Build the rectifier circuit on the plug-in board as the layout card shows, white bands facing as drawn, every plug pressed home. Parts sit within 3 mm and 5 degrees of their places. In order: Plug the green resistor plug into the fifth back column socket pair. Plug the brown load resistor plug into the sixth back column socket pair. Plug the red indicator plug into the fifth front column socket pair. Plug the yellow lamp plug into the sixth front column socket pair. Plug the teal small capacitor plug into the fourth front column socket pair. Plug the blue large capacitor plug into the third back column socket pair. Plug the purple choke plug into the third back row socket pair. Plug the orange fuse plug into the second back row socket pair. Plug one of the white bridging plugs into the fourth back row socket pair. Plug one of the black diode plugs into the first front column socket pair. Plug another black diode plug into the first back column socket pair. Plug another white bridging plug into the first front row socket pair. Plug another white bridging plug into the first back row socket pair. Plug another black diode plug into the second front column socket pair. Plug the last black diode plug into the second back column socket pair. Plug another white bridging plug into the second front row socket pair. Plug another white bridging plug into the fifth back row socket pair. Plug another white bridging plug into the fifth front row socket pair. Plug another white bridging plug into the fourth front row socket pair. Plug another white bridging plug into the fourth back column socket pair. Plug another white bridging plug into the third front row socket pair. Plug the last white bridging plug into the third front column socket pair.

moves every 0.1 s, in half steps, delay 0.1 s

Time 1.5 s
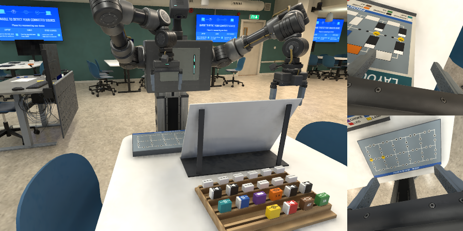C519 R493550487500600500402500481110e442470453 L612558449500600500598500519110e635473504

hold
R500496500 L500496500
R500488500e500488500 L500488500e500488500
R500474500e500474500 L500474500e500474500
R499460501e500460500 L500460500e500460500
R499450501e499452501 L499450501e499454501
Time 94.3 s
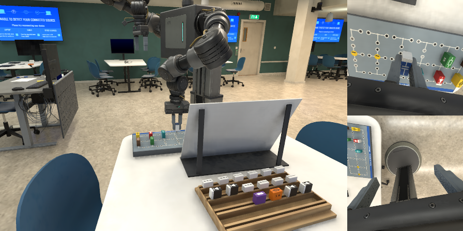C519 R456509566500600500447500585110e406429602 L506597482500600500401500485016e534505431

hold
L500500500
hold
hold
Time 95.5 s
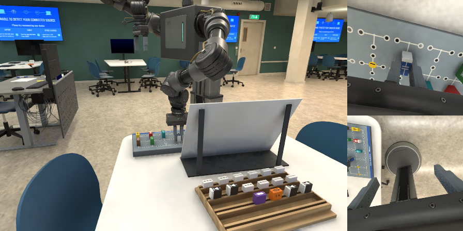C519 R456509566500600500447500585110e406429602 L507612483500600500402500481016e536515435

L500518500
L500522500
hold
L500520500
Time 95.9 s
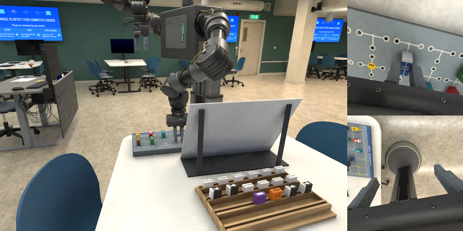C519 R456509567500600500447500585110e406429602 L507612483500600500402500481017e536515435

L500508500
L501496499
L501494499
hold
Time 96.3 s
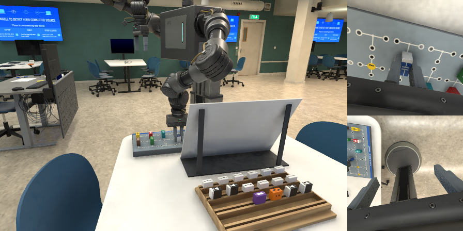C519 R456509566500600501447500585110e406429602 L507612483500600500402500481016e536516435

hold
hold
hold
L500494500500500500520
hold
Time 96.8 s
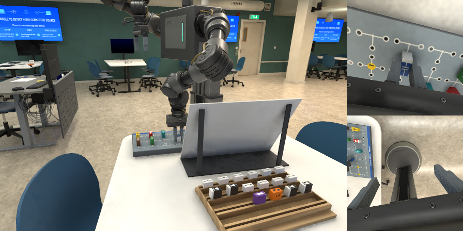C519 R456509566500600500448500585110e406429602 L507612483500600500402500481016e536516435

hold
hold
hold
hold
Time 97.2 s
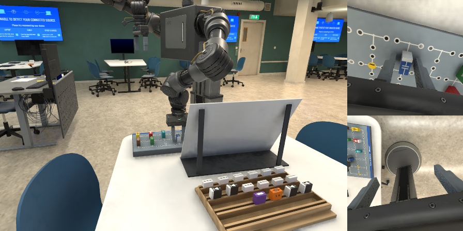C519 R456509566500600500447500585110e406429602 L507612483500600500402500481036e536515435

L499486499500502500500
L497460497500504500500
L481442479500510500500
L458440451500520497500e484440479
L441452426501528496500e488438480
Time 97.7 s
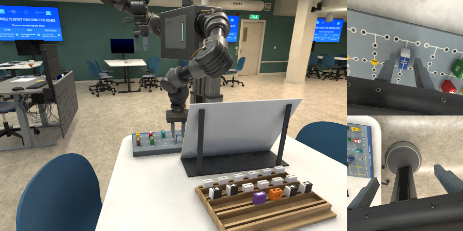C519 R456509566500600500447500585110e406429602 L506605482500600500401500484036e535511433

L434466411501530496500e494446483
L436478405503528497500e500462489
L440486401501528499500e494466492
L447488396501530499500
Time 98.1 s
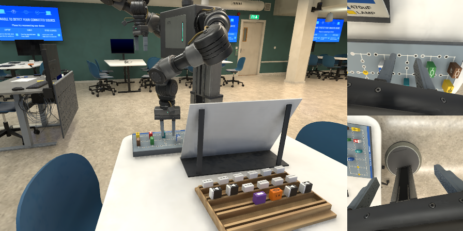C519 R456509566500600500447500585110e406429602 L494598465502600501400502504036e534501430

L454492395501532499500
L463496392501532499500
L474498386500532500500
L491500386500534500500
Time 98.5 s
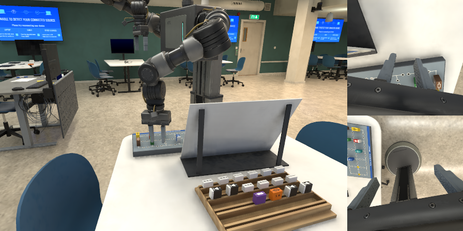C519 R456509566500600500447500585110e406429602 L484596444504600502403503525036e532496429

L508500385500534500500
L526500386501536499500
L544498392500534500500
L561498400500534500500
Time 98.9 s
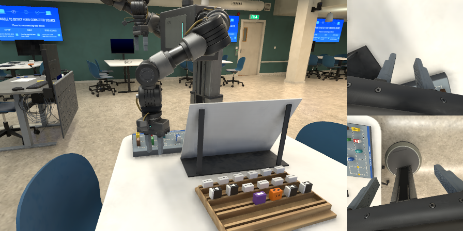C519 R456509566500600500447500585110e406429602 L485596422505600502411503546036e532494429

L575498408499532501500
L585498418499530501500e542484488
L594496426499528501500
L597494435500526500500
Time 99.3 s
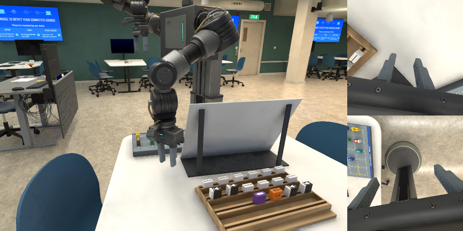C519 R456509566500600500447500585110e406429602 L501596401505600501425503567036e541490427

L602496440500526500500
L602496449500524503500
L607496453500524503500
L610496456500522503500
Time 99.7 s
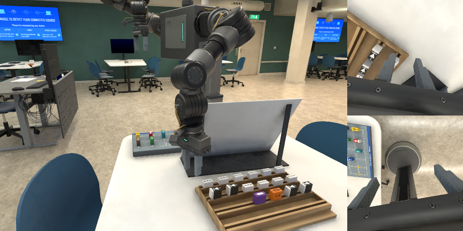C519 R456509566500600500447500585110e406429602 L518595391504600501437502577036e550489426

L611498460500522503500
L613500464500524503500
L613502467500524503500
L610508470500524503500
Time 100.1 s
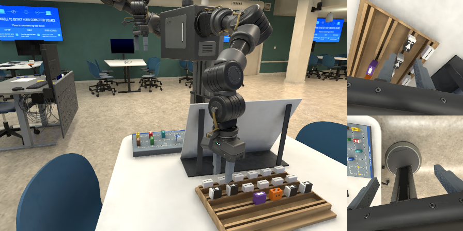C519 R456509566500600500447500585110e406429602 L543595382502600501452501588036e565488427

L600514474500524503500
L585524482499526501500
L558530486499524501500
L531528494499516501500
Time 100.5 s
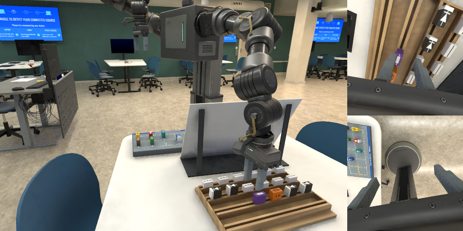C519 R456509566500600500447500585110e406429602 L560598377501600500465500594036e569490428

L511514497
L503504500500502500500
hold
hold
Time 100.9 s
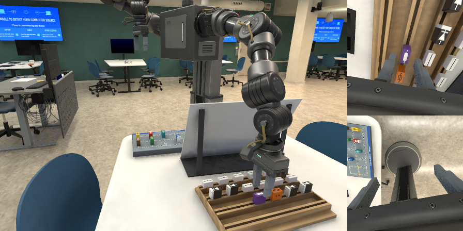C519 R456509566500600500447500585110e406429602 L565601376500600500473500596036e569493428

L496518499
L493538499
L494548500
L499542501
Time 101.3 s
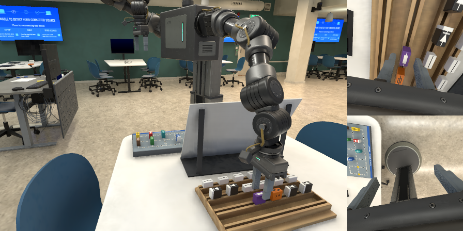C519 R456509566500600500447500585110e406429602 L564605376500600500473500596036e567496428

L501526501
hold
L500500500497500500500
L500498500497500500464
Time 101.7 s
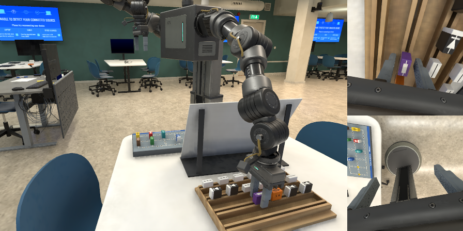C519 R456509566500600500447500585110e406429602 L564611376500600501472499596036e564502430

hold
hold
hold
hold
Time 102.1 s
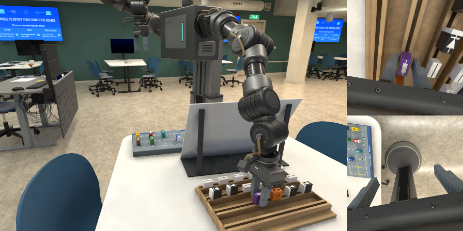C519 R456509566500600500447500585110e406429602 L564611376500600499473501596021e565501429

hold
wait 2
L499472499
L494444500
L472420503500496500500e530440490
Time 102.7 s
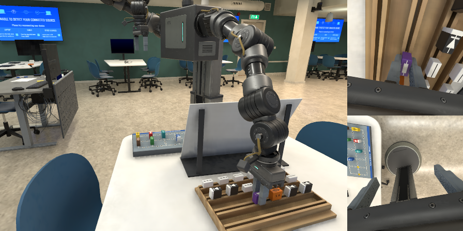C519 R456509566500600501447500585110e406429602 L564609376500600499473501596016e565500429

L444418509501492499500
L414434514503490500500
L394456517503488500500
L383476523501488499500
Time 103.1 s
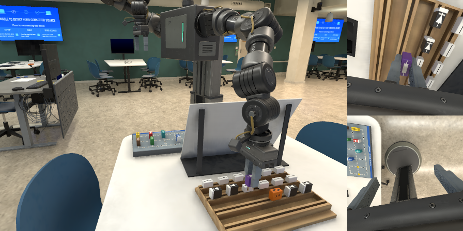C519 R456509566500600500447500585110e406429602 L555594377500600499468501595016e569489428

L383486526501490499500
L383494532500492500500
L387498536500494500500
L389500543500496500500
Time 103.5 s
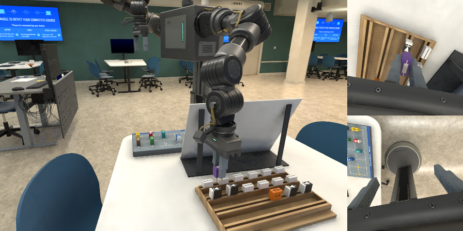C519 R456509566500600501447500585110e406429602 L529591383501600500461500592016e557488426

L389500548500496500500
L393502555
L401502562501500501500
L409502574501504501500
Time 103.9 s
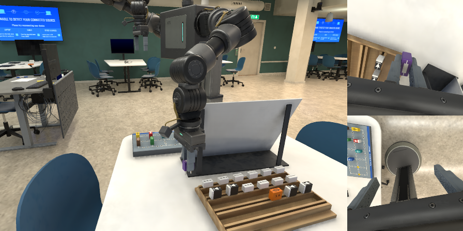C519 R456509566500600501447500585110e406429602 L507591393501600500459501591016e546489426

L418500582501506501500e459500502
L427500593500508500500e463494503
L441498599500508500500e475498503
L455498607500510500500e483502503
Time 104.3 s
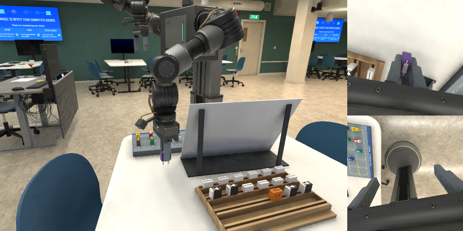C519 R456509566500600501447500585110e406429602 L493592407500600500462500593016e540489427

L471498614501512501500
L489498618501512501500
L502498619503512500500
L515498617501512499500
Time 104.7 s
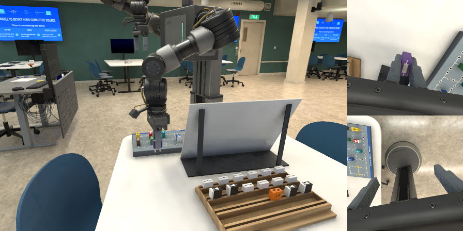C519 R456509566500600501447500585110e406429602 L486591433500600500470500595016e538490427

L524502616501510499500
L534506611500510500500
L541510610500508500500e487516504
L545514603500506500500
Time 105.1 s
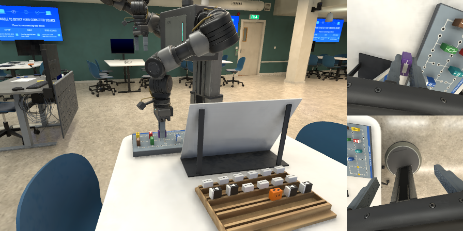C519 R456509566500600501447500585110e406429602 L490591453500600500476500597016e537492428

L545520591501506499500
L539528572
L526532545
L515522522500502500500
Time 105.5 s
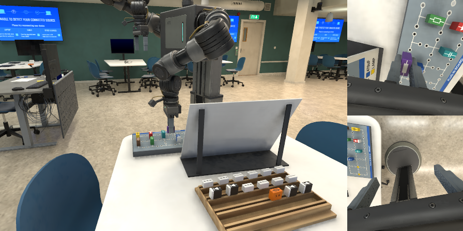C519 R456509566500600500447500585110e406429602 L499595471500600500480500598016e534498429

hold
hold
L500500500
hold
L500510500500498500500
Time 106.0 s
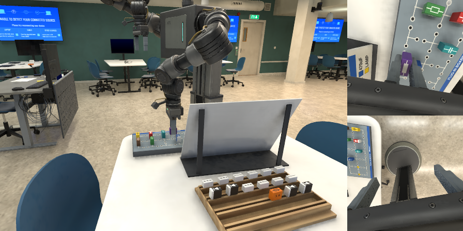C519 R456509566500600500447500585110e406429602 L501598474500600500481500598016e533500430

L499526499
L500544500
L500554500
L500552500
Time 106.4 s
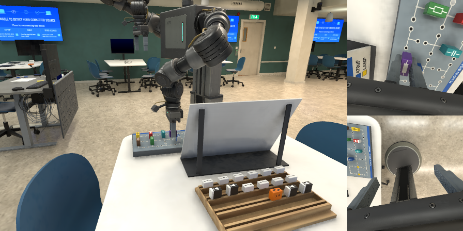C519 R456509566500600500447500585110e406429602 L501604474501600500480500598016e533505432

L500542500
L499530499
L500524500
L499518499
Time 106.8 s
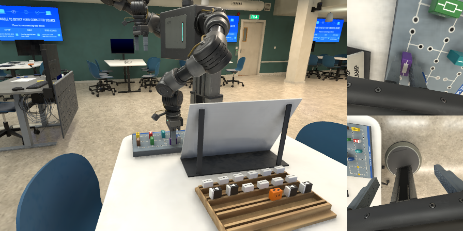C519 R456509566500600500447500585110e406429602 L501612474500600500481500598016e534509433

L499520499
L499522499
hold
L500514500
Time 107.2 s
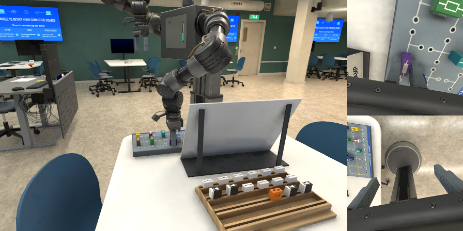C519 R456509567500600500447500585110e406429602 L501612474500600500481500598017e534509433

L500502500
L500496500
L500494500
hold
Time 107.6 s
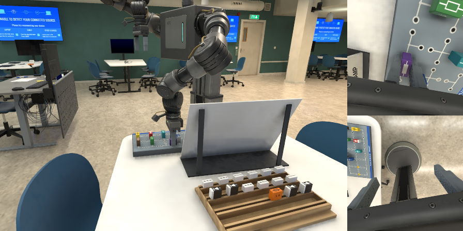C519 R456509566500600501447500585110e406429602 L501612474500600500481500598016e534510433

hold
hold
L499494499500500500520
hold
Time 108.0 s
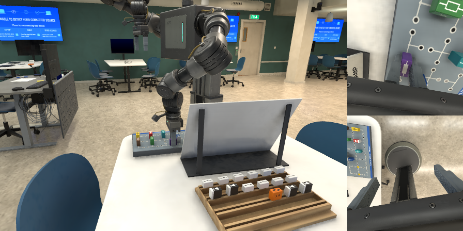C519 R456509566500600500448500585110e406429602 L501612474500600500481500598016e534510433

hold
L501500501
L501496501
L499474499e494480494
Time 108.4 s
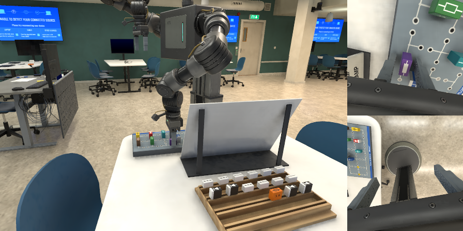C519 R456509566500600500447500585110e406429602 L500612473500600500481500598036e534509433

L493450490e491460489
L475438465499498499500e496450485
L461442437e501450484
L450456410e505452486
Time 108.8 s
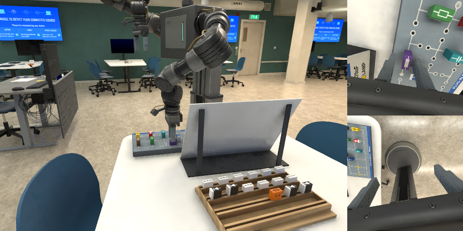C519 R456509566500600500447500585110e406429602 L499604471500600500480500598036e533503431

L453472399501498499500
L460482392501498499500
L467486387501498499500
L478492387501498499500
